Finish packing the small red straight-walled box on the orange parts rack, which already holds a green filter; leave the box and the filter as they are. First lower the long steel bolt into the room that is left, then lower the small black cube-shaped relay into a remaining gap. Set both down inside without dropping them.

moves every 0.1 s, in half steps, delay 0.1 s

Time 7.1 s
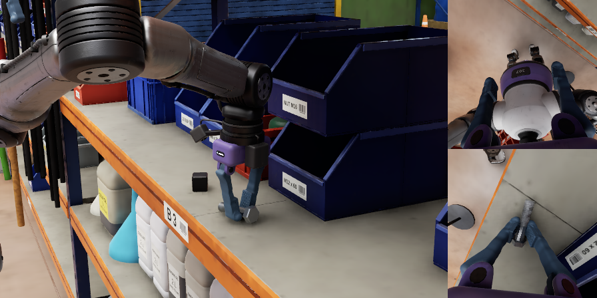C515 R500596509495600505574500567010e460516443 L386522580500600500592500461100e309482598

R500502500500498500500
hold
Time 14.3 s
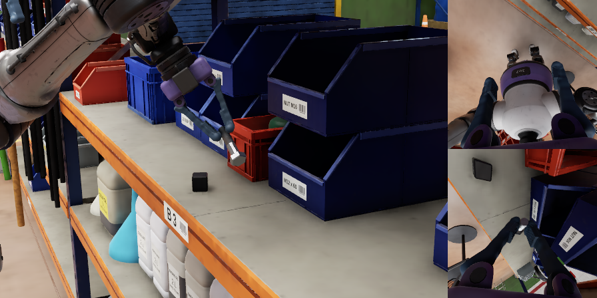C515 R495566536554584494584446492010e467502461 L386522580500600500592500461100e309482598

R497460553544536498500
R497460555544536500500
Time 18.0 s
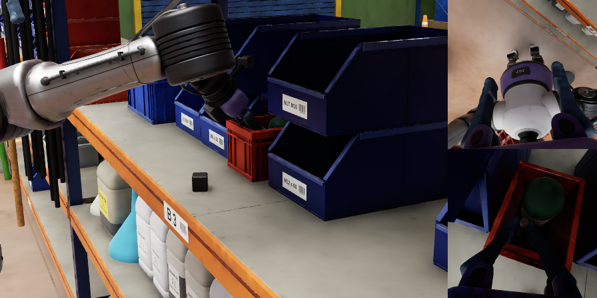C515 R512580578554573543549514414010e485523476 L386522580500600500592500461100e309482598

R500502500
hold
hold
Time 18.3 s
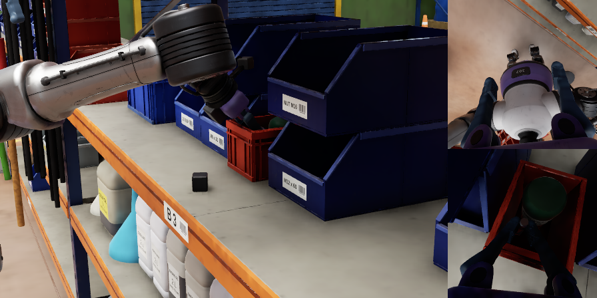C515 R512580578554573543549514414010e485523476 L386521580500600500592500461100e309482598

R500502500500500500510
hold
hold
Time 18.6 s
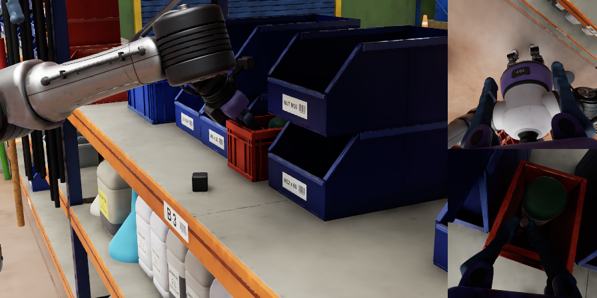C515 R512580578554573543549514414019e485523476 L386522580500600500592500461100e309482598

hold
R500498498
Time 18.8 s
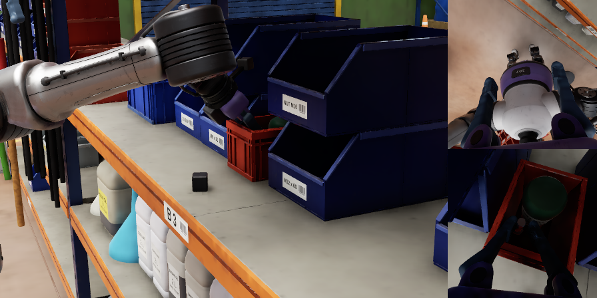C515 R512580578554573543549514414020e485523476 L386522580500600500592500461100e309482598

R498494496
R493488495
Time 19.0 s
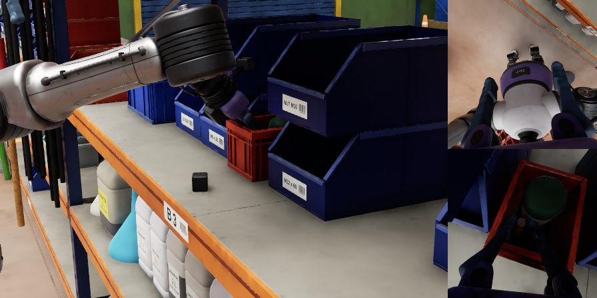C515 R512580578554573543549514414020e485523476 L386522580500600500592500461100e309482598

R491482491
R489474491
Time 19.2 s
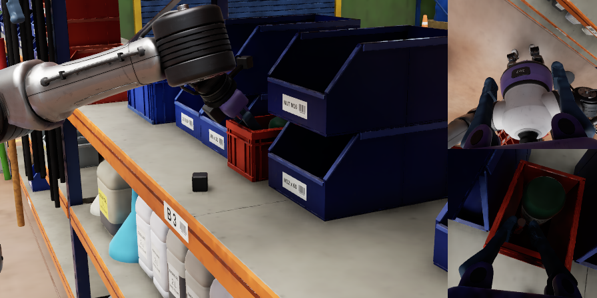C515 R511578577554573543549515414020e485522475 L386522580500600500592500461100e309482598

R491466491e487474491
R493456495500500500508e487472493
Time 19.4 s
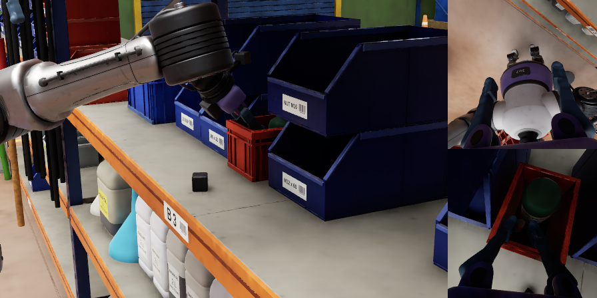C515 R510575576554573543549514414020e483520473 L386522580500600500592500461100e309482598

R496450496
R498452498500500500512
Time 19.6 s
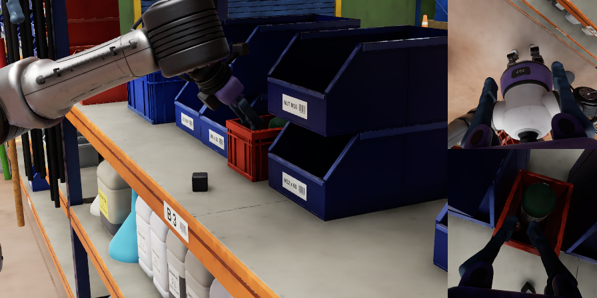C515 R509570576554573543549515414028e482517472 L386521580500600500592500461100e309481598

R500464500
R502478500
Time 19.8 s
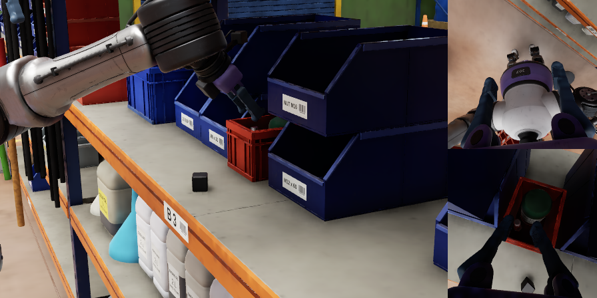C515 R509565575554573543549515414034e481516472 L386522580500600500592500461100e309481598

R502488500
hold
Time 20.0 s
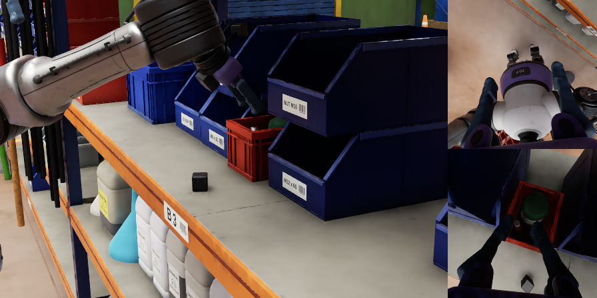C515 R509563575554573543549514414034e481515472 L386522580500600500592500461100e309481598

hold
hold
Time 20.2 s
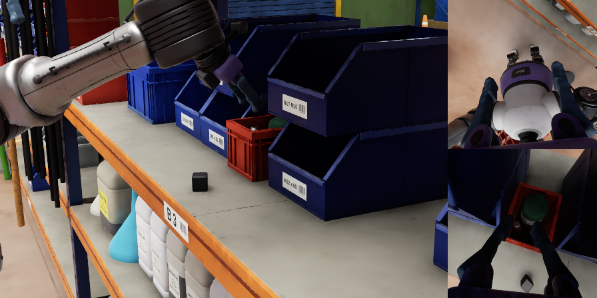C515 R509563575554573543549514414034e481515472 L386522580500600500592500461100e309481598

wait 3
R493500493498502504504
R485500485495506513512
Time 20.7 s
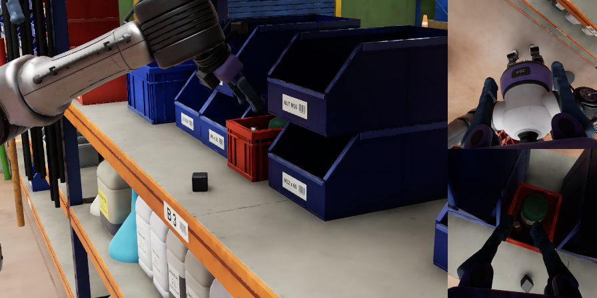C515 R509563575553574542548515414035e481515472 L386522580500600500592500461100e309481598

R475500474494512521500
R468502465493516527508
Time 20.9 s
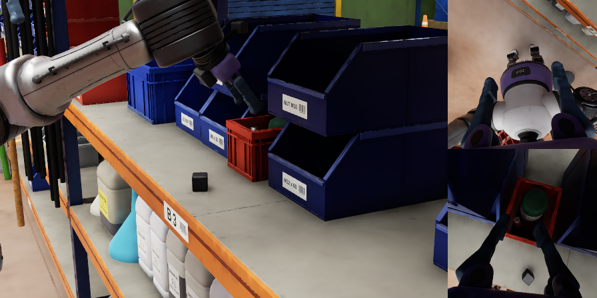C515 R506563572549578538543516411046e480514471 L386522580500600500592500461100e309481598

R460508456491520531500
R453514452487524535504
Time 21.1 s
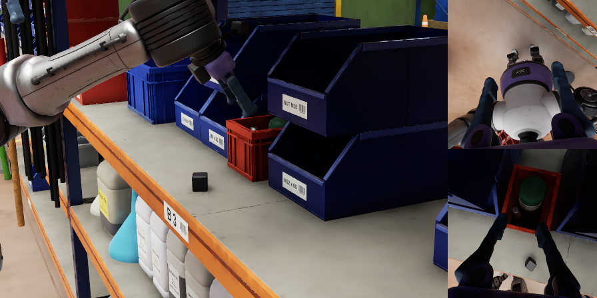C515 R502564567542585532534518408054e479514469 L386522580500600500592500461100e309481598

R449524447484528538500
R448534445482530538500
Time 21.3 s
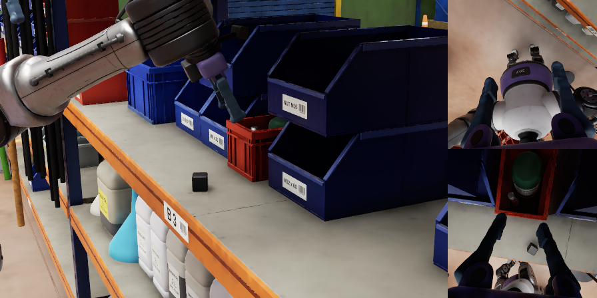C515 R496566561532592523522516404058e479513469 L386522580500600500592500461100e309481598

R451544447481530536500
R453546448481528532500
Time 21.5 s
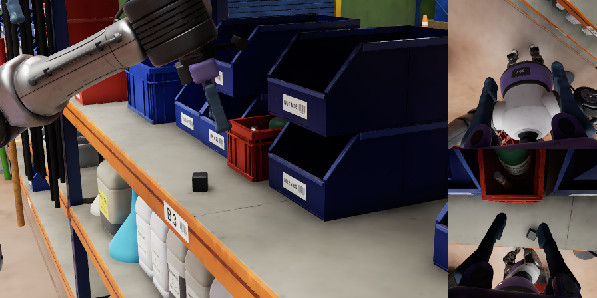C515 R491571555522597514509512401058e478514468 L386522580500600500592500461100e309481598

R460540458482522526500
R471532469488518517503
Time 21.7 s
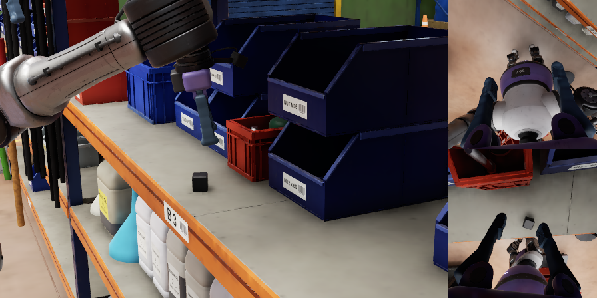C515 R486575551513599506499506400058e478514468 L386522580500600500592500461100e309481598

R482524480491512513503
R489514487493508509503
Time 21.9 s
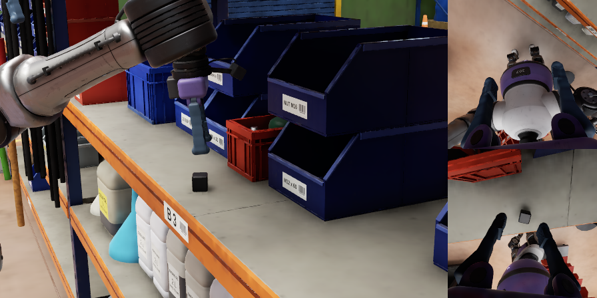C515 R484578548508600502494502400061e478514467 L386522580500600500592500461100e309481598

R493508493
hold
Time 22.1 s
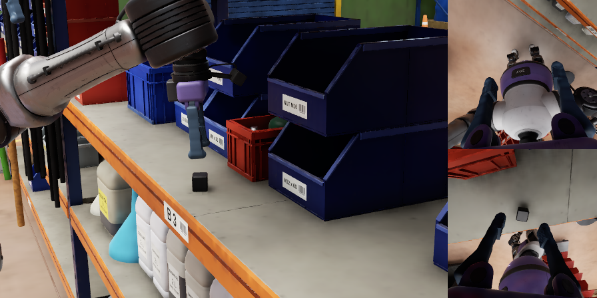C515 R483579547506600500492500400061e479514468 L386522580500600500592500461100e309481598

R500500500500500500500
R500500500
hold
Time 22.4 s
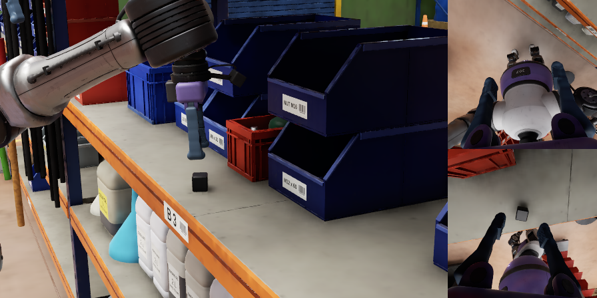C515 R483579547506600500492500400061e479514468 L386522580500600500592500461100e309481598

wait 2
R500504500e498500500 L500504500e500506500
R500518500e498514500 L500518500e500520500
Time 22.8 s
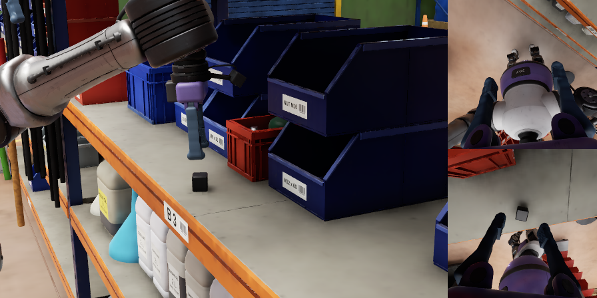C515 R483579547506600500492500400061e478514468 L386522580500600500592500461100e309482598

R500532500e498532500 L500532500e500534498
R500538500e500540500 L500538500e500540498
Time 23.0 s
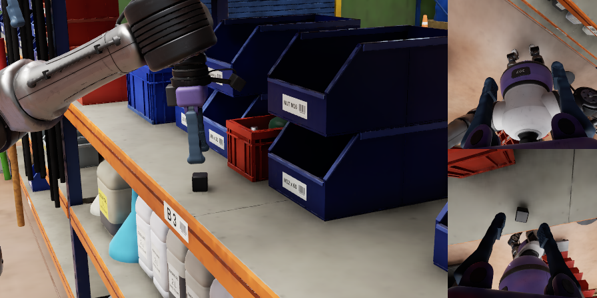C515 R483583547506600500492500400061e478518468 L386526580500600500592500461100e309486598

R500532500e500534500 L500534500e500534500
R500518500e500520500 L500520500e500520500
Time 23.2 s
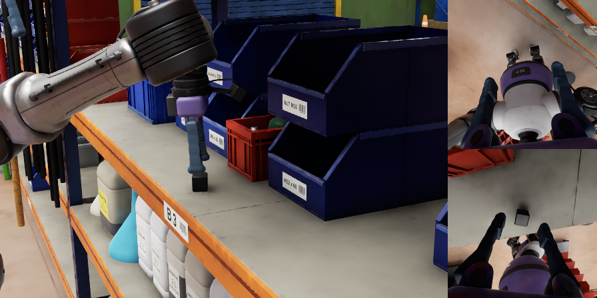C515 R483587547506600500492500400061e478522468 L386530580500600500592500461100e309490598

R500506500
hold
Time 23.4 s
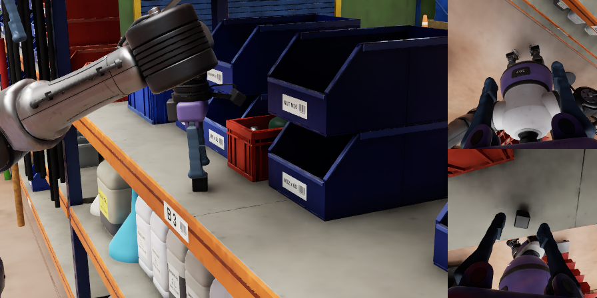C515 R483588547506600500492500400061e478522468 L386530580500600500592500461100e309490598

hold
hold
R500504500500496500492
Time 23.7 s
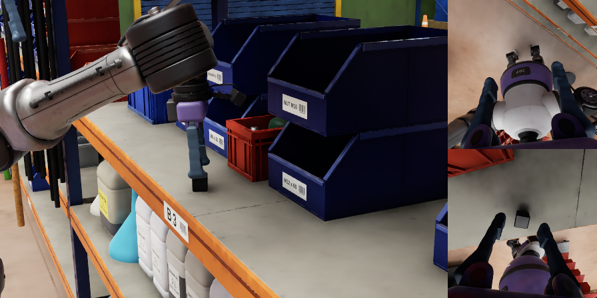C515 R483588547506600500492500400061e478522468 L386530580500600500592500461100e309490598

R500508500500494500486
R502514500500494500500
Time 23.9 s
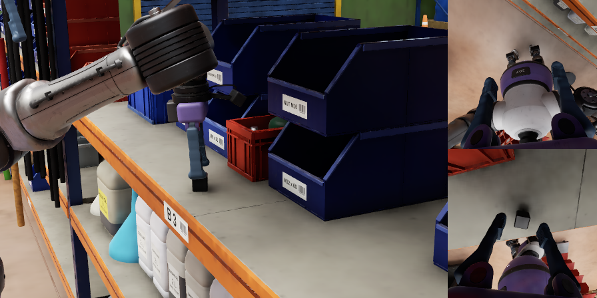C515 R483588547506600500494500400047e479523468 L386530580500600500592500461100e309490598

R502518500500494500496
R500520500
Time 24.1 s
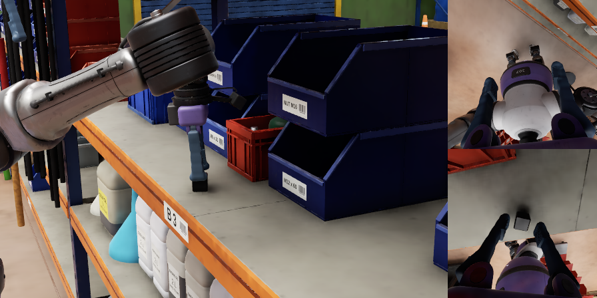C515 R483590547506600500497500400043e479524468 L386530580500600500592500461100e309490598

R500520500500498500500
R502514500
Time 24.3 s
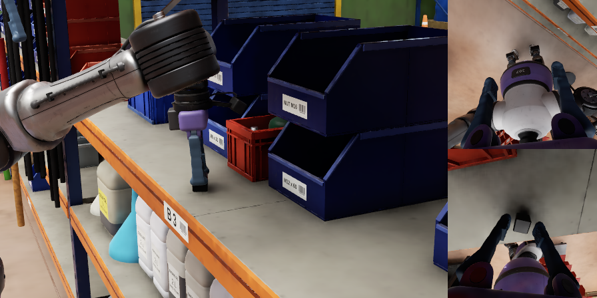C515 R483593547506600500497500400043e479524468 L386530580500600500592500461100e309490598

R502510500
hold
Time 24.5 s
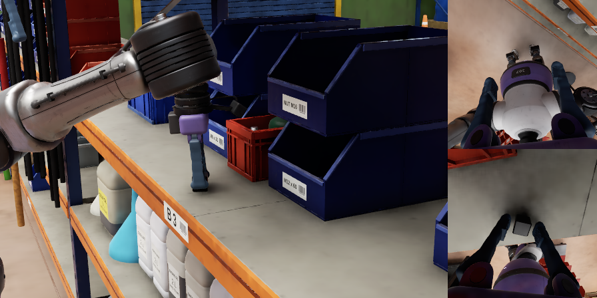C515 R483594547506600500498500400043e480525468 L386530580500600500592500461100e309490598

R500502500
R500500500500500500460
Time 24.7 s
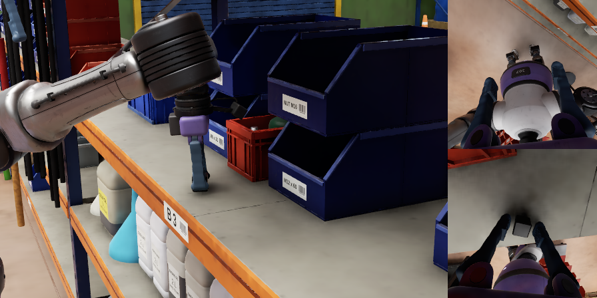C515 R483594547506600500497500400043e480525468 L386530580500600500592500461100e309490598

R500500500500500500460
R500500500500500500460
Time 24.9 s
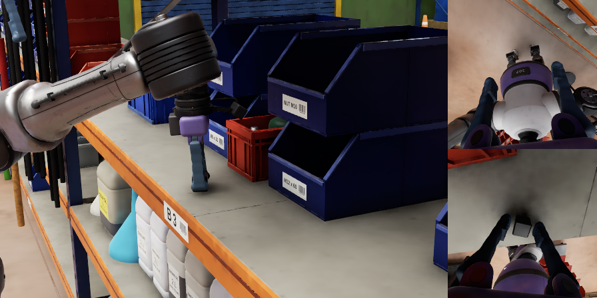C515 R483594547506600500497500400027e480525468 L386530580500600500592500461100e309490598

R500500500500500500473
hold
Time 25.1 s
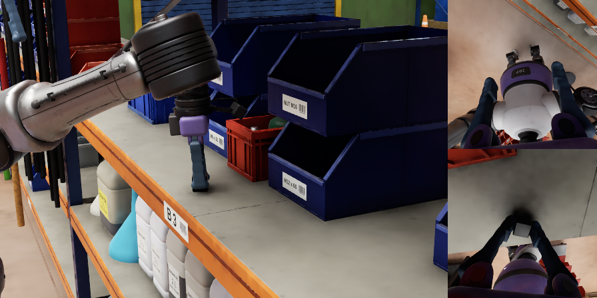C515 R483594547506600500497500400026e480525468 L386530580500600500592500461100e309490598

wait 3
R500492502
R502482502500498500500
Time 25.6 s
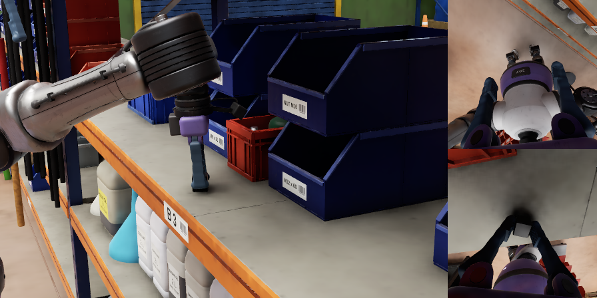C515 R483594547506600500498500400026e480525468 L386530580500600500592500461100e309490598

R507468505498496500500
R511452513498494500500
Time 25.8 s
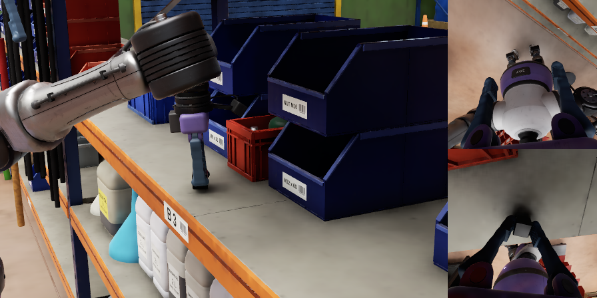C515 R484591547506600500499500400026e479524468 L386530580500600500592500461100e309490598

R518440518498490500500
R524430524500486500500
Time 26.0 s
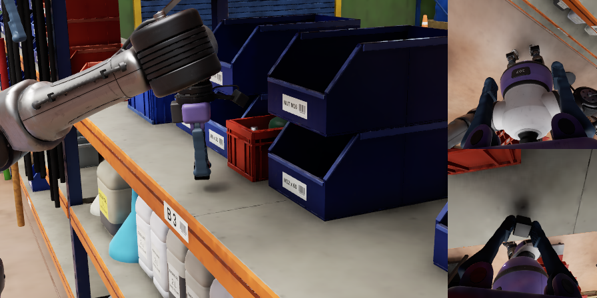C515 R485585549506600499501499400026e480523470 L386530580500600500592500461100e309490598

R531424527500484500500
R535426531498484498500
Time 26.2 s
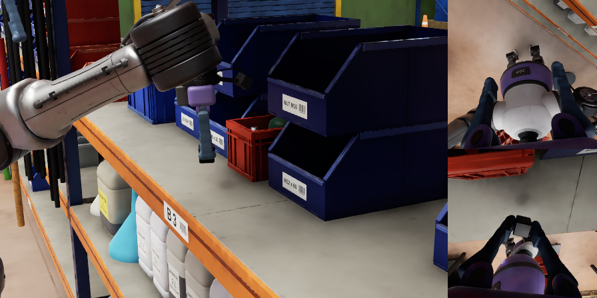C515 R488577552506600499507499400026e479519473 L386530580500600500592500461100e309490598

R544440538498482498500
R553456545498478500500
